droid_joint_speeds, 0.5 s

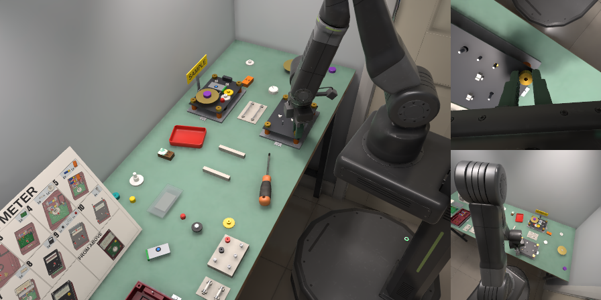R joints -29 38 128 0 14 163, 324 71 56, 0 0 -100, -72 69 0, 17. Torso joints 492. Base. Camera -84 889 947, 45 -51 -73, -79 -61 -5

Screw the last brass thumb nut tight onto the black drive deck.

[0.01, 0.00, -0.01, 0.01, 0.01, -2.00, 0.71, 0.000, 0.000, 0.000, 0.000]
